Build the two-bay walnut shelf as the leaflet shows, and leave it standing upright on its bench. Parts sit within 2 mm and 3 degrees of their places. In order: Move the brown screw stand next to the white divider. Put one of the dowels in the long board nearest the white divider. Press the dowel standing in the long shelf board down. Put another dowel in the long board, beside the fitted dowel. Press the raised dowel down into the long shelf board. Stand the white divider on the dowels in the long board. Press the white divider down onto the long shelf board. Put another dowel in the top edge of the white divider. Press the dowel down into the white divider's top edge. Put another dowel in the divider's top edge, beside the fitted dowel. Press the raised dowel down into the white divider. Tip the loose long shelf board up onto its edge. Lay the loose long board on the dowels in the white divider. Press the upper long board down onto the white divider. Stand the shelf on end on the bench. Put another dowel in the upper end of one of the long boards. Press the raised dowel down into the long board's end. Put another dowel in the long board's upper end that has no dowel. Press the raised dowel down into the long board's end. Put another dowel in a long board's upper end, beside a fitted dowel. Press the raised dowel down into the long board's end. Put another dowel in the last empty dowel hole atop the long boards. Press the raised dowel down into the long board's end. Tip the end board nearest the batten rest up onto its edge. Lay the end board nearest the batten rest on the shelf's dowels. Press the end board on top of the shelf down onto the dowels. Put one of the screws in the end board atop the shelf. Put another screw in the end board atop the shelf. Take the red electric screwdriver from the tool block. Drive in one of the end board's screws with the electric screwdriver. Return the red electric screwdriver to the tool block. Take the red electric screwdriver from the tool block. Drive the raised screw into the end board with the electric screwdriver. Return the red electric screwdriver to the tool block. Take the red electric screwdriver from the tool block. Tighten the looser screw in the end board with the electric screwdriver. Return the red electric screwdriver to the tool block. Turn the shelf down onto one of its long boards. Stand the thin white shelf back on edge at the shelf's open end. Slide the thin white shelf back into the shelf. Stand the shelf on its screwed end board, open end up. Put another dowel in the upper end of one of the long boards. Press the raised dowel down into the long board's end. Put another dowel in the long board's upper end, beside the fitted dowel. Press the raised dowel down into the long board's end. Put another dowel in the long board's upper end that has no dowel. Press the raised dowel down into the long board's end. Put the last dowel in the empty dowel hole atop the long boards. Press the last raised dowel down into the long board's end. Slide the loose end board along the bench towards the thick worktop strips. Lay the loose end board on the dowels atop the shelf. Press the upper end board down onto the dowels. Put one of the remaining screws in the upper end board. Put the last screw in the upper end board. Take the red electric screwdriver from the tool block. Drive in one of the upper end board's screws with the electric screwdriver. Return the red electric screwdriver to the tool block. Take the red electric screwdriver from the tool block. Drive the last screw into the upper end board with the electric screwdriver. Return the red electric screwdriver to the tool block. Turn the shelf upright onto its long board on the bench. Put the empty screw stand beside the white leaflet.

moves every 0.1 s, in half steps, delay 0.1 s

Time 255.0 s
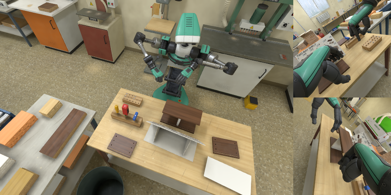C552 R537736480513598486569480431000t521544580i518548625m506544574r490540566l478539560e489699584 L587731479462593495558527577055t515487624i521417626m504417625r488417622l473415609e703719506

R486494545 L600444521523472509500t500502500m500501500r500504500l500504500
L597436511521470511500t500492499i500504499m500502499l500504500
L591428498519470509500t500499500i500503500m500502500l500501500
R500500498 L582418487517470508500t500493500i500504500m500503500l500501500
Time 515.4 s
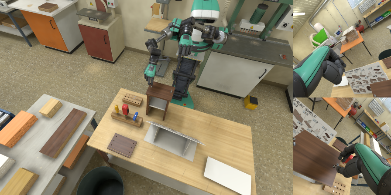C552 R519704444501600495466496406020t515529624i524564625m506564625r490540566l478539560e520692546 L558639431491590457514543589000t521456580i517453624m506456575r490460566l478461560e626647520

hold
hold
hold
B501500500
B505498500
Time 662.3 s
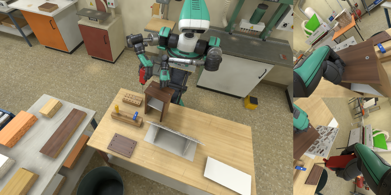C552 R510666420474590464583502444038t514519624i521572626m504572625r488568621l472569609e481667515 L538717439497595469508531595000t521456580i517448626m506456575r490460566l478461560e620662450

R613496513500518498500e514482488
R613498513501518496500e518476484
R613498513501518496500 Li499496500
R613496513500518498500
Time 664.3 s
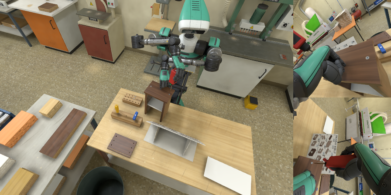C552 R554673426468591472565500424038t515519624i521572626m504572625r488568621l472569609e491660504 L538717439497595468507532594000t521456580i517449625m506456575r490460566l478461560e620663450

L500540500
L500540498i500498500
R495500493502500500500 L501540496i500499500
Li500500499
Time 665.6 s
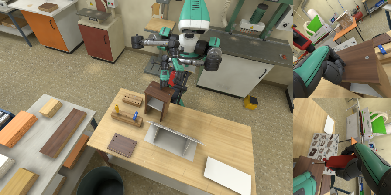C552 R554678425469591472565500424038t515519624i521572626m504572625r488568621l472569609e490662504 L538717440496594466506534594000t521456580i516448626m506456575r490460566l478461560e619663450

Li500503499
R497500494
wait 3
R495502491 Li501504498
R493504489
R493504489
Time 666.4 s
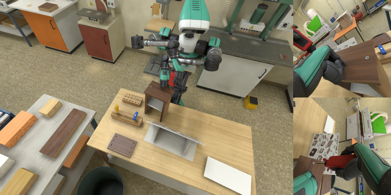C552 R554678425469591472565500424038t515519624i521572626m504572625r488568621l472569609e490662504 L538717440496594466506534594000t521456580i517448626m506456575r490460566l478461560e619663450

hold
hold
hold
R498498498
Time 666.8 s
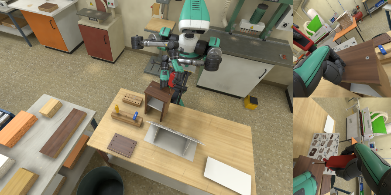C552 R553679424469591472565500424038t515519624i521572626m504572625r488568621l472569609e490663504 L538717439496594466506534594000t521456580i517449625m506456575r490460566l478461560e619663450

R502498502
R500502502
R498506498
R497508496t500512498i499492498r501498500
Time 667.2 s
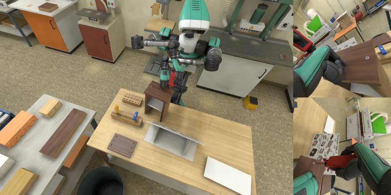C552 R554679425469591472565500424038t515519624i521572626m504572625r488568621l472569609e490663505 L538717439496594466506534594000t521456580i517449625m506456575r490460566l478461560e619663450

R497508494
hold
R497506494502500498500
hold
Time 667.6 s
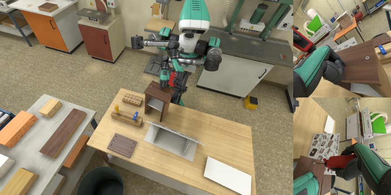C552 R554679425469591472565499424038t514519624i521571625m504572625r488568621l472569609e490663505 L538717439496594466506534594000t521456580i517449625m506456575r490460566l478461560e619663450

hold
hold
hold
Rt505514498i499495499
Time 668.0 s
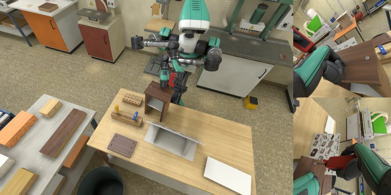C552 R554680425469591473566500425038t512518624i521570625m504572625r488568622l472569609e489663505 L538717439496594466506534594000t521456580i517449625m506456575r490460566l478461560e619663450

Rt506519496i499492498m500496499r500497499
R495504495t508536489i499483496m500491498r500495498
R495508495t510552476i499473491m500486496r500492498
Rt510553474i499472490m500485495
R497510494t511554472i500470488m500482494l500498500 Li501504498
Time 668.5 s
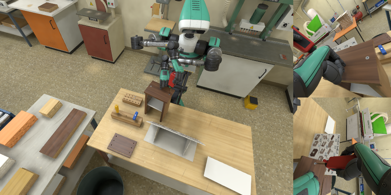C552 R554680426469591472566499425036t512521624i519570625m504572625r488568621l472569609e489663505 L538717439496594466506534594000t521456580i517449625m506456575r490460566l478461560e619663450

Rr501492497
Rr501491497l500498500
Rt512553472i499469488
hold
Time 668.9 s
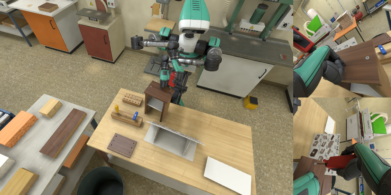C552 R554680426469591472566499425035t512521624i521570625m504572625r488566621l472567609e489663505 L538717439496594466506534594000t521456580i517449625m506456575r490460566l478461560e619663450

hold
R495510491
hold
hold
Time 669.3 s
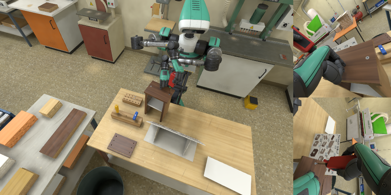C552 R554680426469591472566499425035t511521624i517570625m503572625r487566621l472567609e489664505 L538717439496594466506534594000t521456580i517449625m506456575r490460566l478461560e619663450

hold
Rt514553472i503470489r502493498
hold
hold
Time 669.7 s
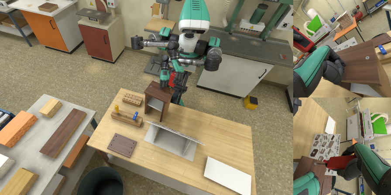C552 R555680426470591472567499425036t510521624i519570625m504573625r487566621l472567609e489664505 L538717439496594466506534594000t521456580i517449625m506456575r490460566l478461560e619663450

hold
Rt516554471r501493498 Li500505498
hold
hold
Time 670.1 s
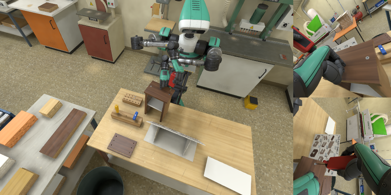C552 R555680425470591472567499426036t509521624i519570625m504573625r487566621l472567609e489664505 L538717439496594466506534594000t521456580i517449625m506456575r490460566l478461560e619663450

Rt518554471m500481494
R493510493
Rt520554471
hold
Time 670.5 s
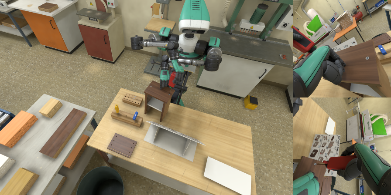C552 R555680425470591471567499426036t509521624i519570625m504573625r487566621l472567609e489664505 L538717439496594466506534594000t521456580i517449625m506456575r490460566l478461560e619663450

hold
R493512493t520555470
Li500504498
hold
hold
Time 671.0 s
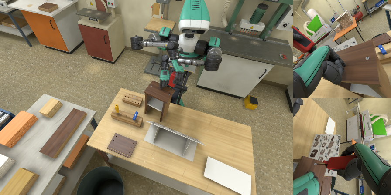C552 R555680426470591471568499426036t509521624i519570625m504573625r488566621l472567609e489664505 L538717439496594466506534594000t521456580i517449625m506456575r490460566l478461560e619663450

hold
hold
hold
hold
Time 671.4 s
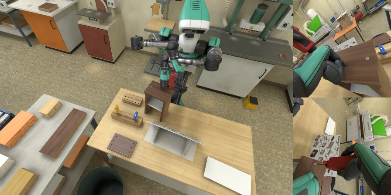C552 R555680426470591471568499427036t509521624i519569625m504573625r488566621l472567609e489664505 L538717440496594466506534594000t521456580i517450625m506456575r490460566l478461560e619663450

hold
hold
Li500503498
hold
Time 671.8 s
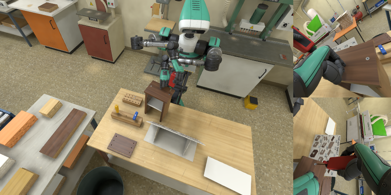C552 R555680426471591471568499427036t508521624i519569625m504573625r488566621l472567609e489664505 L538717440496594466506534594000t521456580i517450625m506456575r490460566l478461560e619663450

hold
hold
hold
hold
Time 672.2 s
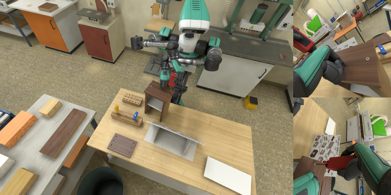C552 R555680426471591471568499427036t508521624i519569625m504573625r488565621l472567609e489664505 L538717440496594466506534594000t521456580i517450625m506456575r490460566l478461560e619663450

Li500502499
hold
hold
hold
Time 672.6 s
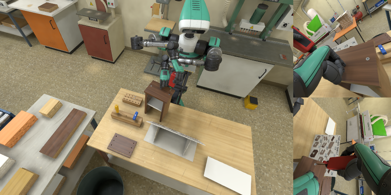C552 R555680426471591471568499427036t508521624i519569625m504573625r488565621l472567609e489664505 L538717440496594466506534594000t521456580i517450625m506456575r490460566l478461560e619663450

hold
hold
hold
Li500501499
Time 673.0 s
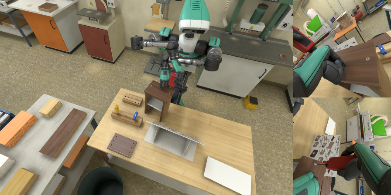C552 R555680426471591471568499427036t508521624i519569625m504573625r488565621l472567609e489664505 L538717440496594466506534594000t521456580i517450625m506456575r490460566l478461560e619663450

Li500501499
hold
hold
hold
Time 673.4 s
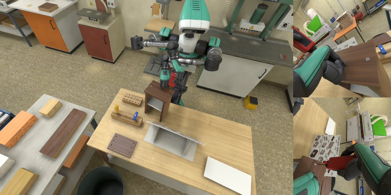C552 R555680426471591471568499427036t508521624i519569625m504573625r488565621l472567609e489664505 L538717440496594466506534594000t521456580i517450625m506456575r490460566l478461560e619663450

hold
Rt521555470r500495498
Li500500499
hold
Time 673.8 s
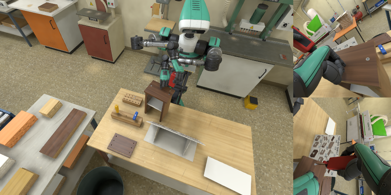C552 R555680426471591471568499427036t508521624i519569625m504573625r487565621l472567609e489664505 L538717440496594466506534594000t521456580i517450625m506456575r490460566l478461560e619663450

hold
hold
hold
hold
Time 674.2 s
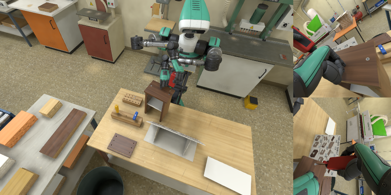C552 R555680426471591471568499427036t508521624i519569625m504573625r487565620l472567609e489664505 L538717440496594466506534594000t521456580i517450625m506456575r490460566l478461560e619663450

hold
Li500499500
hold
hold
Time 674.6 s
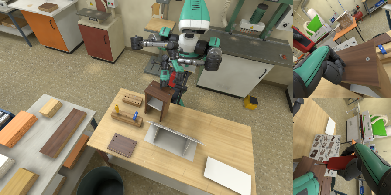C552 R555680426471591471568499427036t508521624i519569625m504573625r487565620l472567609e489664505 L538717440496594466506534594000t521456580i517449625m506456575r490460566l478461560e619663450

hold
hold
hold
hold
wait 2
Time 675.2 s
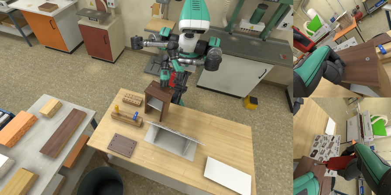C552 R555680426471591471568499427036t508521624i519569625m504573625r487565620l472567609e489664505 L538717440496594466506534594000t521456580i517449625m506456575r490460566l478461560e619663450

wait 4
Li499499500
hold
hold
Rt521555469i501471490r500496499
hold
hold
Ri495470489m498478493r501496500
hold
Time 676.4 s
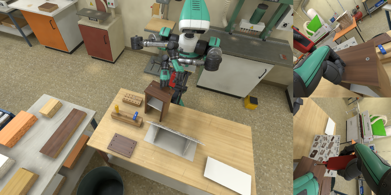C552 R555680426471591470568498427035t509521624i526569625m507575625r487561620l472567609e489664505 L538717440496594466506534594000t521456580i517449625m506456575r490460566l478461560e619663450

hold
Ri496470488r500503501
hold
hold
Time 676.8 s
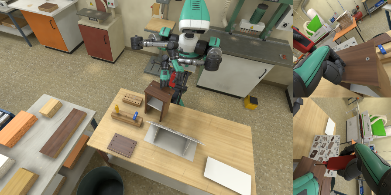C552 R555680426471591470568498427035t509521624i525569625m506574625r487561621l472567609e489664505 L538717440496594466506534594000t521456580i517449625m506456575r490460566l478461560e619663450

Rr500499500
Rr501497499
hold
Rr500501500
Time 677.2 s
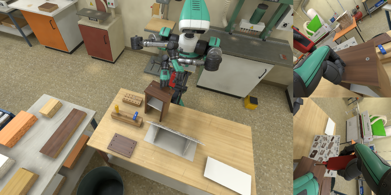C552 R555680426471591470568498427035t509521624i526568625m506574625r488561621l472567609e489664505 L538717440496594466506534594000t521456580i517449625m506456575r490460566l478461560e619663450

hold
Rt521552470i491466486m501483494r500499500
Rt522548472i488461484m501489496
Ri489462484r500499500
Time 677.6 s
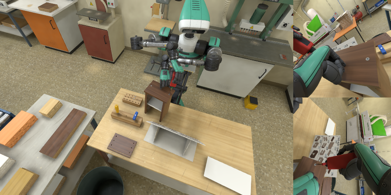C552 R554681425472592471568498427028t506528622i530574625m502568624r488561621l472567609e488665505 L538717440496594466506534594000t521456580i517450625m506456575r490460566l478461560e619663450

Rt523547472i491462485r500503501
Li499498500
Ri492460485r500502500
Ri491460484r500498499
